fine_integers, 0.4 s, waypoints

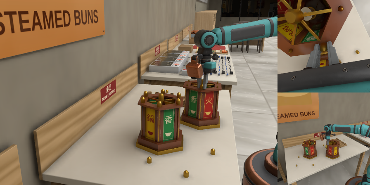R 553 294 218, 0 0 -100, -93 37 0, 18. Camera 417 1602 580, 32 -90 -29, -94 -33 0
55262,29398,21840,-17639,25961,34,1781

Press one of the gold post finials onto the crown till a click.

55356,29395,20438,-17648,25978,37,0
